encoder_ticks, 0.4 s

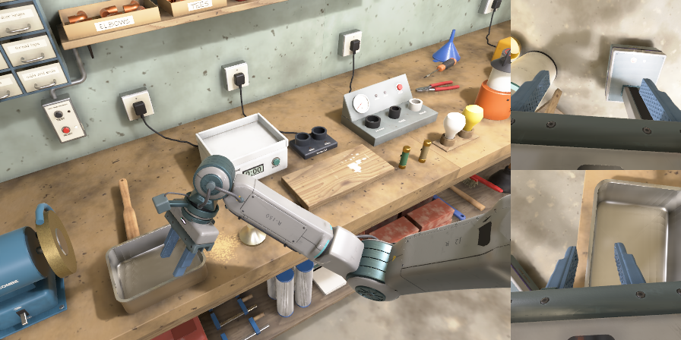R joints 30 16 93 -139 96 -47, 684 -264 105, 39 42 -82, 81 -57 9, 44. L joints -16 144 122 132 -49 24, 451 379 307, 0 0 -100, 0 -100 0, 110. Torso joints 808. Camera 359 88 703, 26 -72 -64, -95 -29 -6
2392,2230,3103,471,3139,1512,44,1861,3691,3435,3555,1488,2321,110,808

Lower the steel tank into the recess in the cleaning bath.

2407,2170,3052,394,3116,1609,44,1862,3691,3435,3555,1487,2321,110,808
